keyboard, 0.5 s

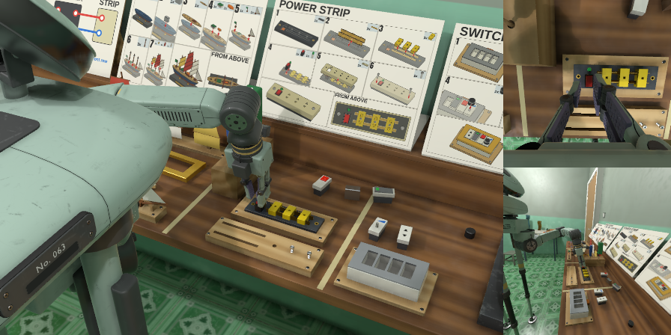R 3 726 1002, 12 96 24, 89 0 -45, 21. Base. Camera 795, -1 55 84, 100 1 0

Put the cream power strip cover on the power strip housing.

> a98 r33 w25 i2 q15 l1 z39
